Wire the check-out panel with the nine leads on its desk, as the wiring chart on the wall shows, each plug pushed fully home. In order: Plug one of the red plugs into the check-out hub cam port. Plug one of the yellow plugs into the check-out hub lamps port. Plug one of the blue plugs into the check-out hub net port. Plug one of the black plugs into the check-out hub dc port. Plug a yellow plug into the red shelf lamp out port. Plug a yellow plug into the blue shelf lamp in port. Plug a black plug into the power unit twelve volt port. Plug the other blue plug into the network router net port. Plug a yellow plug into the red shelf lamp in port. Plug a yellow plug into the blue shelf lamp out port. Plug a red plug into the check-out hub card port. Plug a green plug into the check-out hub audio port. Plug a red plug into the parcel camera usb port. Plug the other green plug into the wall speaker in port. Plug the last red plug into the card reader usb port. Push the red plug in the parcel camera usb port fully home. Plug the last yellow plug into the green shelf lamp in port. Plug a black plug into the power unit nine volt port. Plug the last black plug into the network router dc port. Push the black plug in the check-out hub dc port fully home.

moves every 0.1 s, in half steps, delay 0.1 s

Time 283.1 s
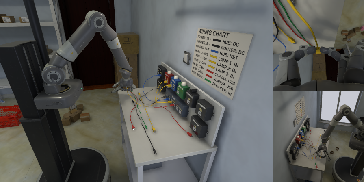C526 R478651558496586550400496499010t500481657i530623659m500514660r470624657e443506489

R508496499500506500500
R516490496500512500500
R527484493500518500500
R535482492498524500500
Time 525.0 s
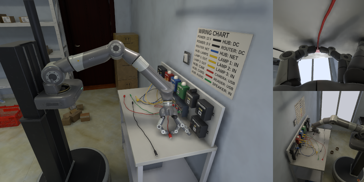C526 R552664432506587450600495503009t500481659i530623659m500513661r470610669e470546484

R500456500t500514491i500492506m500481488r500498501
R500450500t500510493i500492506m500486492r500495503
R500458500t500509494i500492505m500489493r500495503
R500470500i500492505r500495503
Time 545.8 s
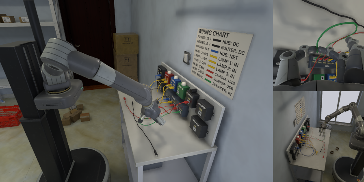C526 R532647439534588535436494577002t500483658i530594676m500508660r470595676e430532390

R539502407498526500500t500508495m500487492
R542502412498528500500m500488493
R552506427498530500500t500507496m500490494
R565508452498532500500t500508495m500487492
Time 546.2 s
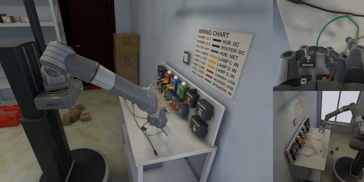C526 R541647419540588527453494588002t500483658i530594676m500508660r470595676e430534389

R574512499498532500500t500510494m500485490
R578514543498530498500t500511493m500483489
R576516561498526498500t500513492m500481487
R572516558498522500500t500514491m500479485
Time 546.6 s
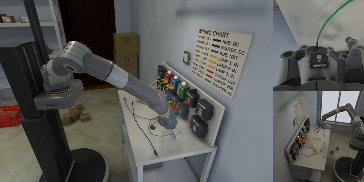C526 R558650420544588517475494597002t500483658i530594676m500508660r470594676e442536398

R562516543498514500500t500515490m500478484
R552514528498506498500t500517490m500476484
R538512515
R525508509
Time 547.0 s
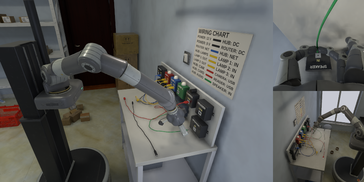C526 R571654428545588512483495598002t500483658i530594676m500508661r470594676e455540410

R515504504t500515490m500477484
R508502503t500511493i500498501m500482488r500497501
Rt500508495i500497501m500487492
Ri500498501r500498501
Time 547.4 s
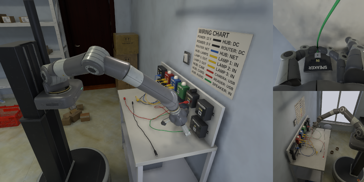C526 R574655429546588512483495598002t500484658i530594677m500509661r470593677e458543412

Ri500501500r500501500
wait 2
R508498501502496498500
R516494502502494498500
R518496502502496498500
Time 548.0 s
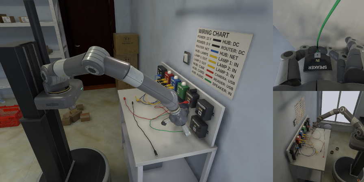C526 R574655429546588513482495598002t500483658i530594677m500508661r470594677e458544412

R517498504
R513502505
R513504505
R512502503
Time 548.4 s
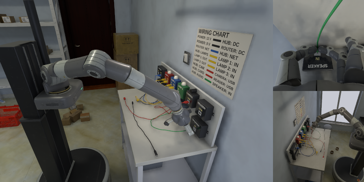C526 R578654429547587515480494598002t500483658i530594677m500508661r470594677e459547412

R510500503
hold
Rt500510494i500501499m500485491r500501499
Rt500511493m500483489
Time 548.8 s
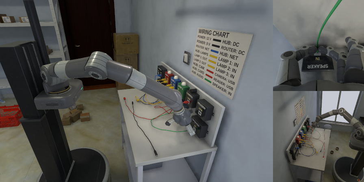C526 R580655430547587515480494598002t500483658i530594677m500508661r470594677e460549413

Rt500513492m500481487
R504498502t500515490m500477484
R508498503t500516489m500475482
R511498505500500498500
R508500503501500490500
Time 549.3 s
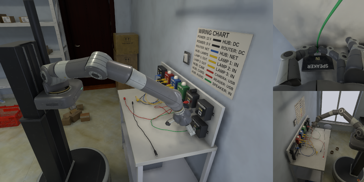C526 R580655430547587515480494598002t500483658i530595676m500508661r470594676e460549413

R504500502504500479500
R502500502505500473500
R502500502507502473500
R504500503507502475500
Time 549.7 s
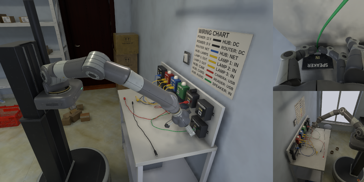C526 R581655430557580516480495598002t500483658i530595676m500508661r470594676e457548410

R504500502505500477500t500515490i500499501m500478485r500500501
R504500502502500484500t500516489m500475483
R504500502501500494500
R504498503r500499500
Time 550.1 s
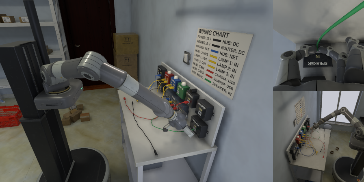C526 R581655430569570518480495598002t500483658i530595676m500509661r470595676e455547406

hold
Rt500512492m500481488
R502498502t500504498m500493497r500501500
R500498502t500499500m500501500
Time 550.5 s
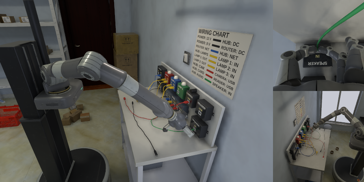C526 R581655430570569518480494598002t500483658i530594677m500508661r470594676e455547406

Rt500498500m500502500
R500500500t500496500m500504500
R500502500500500498500t500495500m500505500
R498502498502500496500t500494500i500515492m500509500r500514492
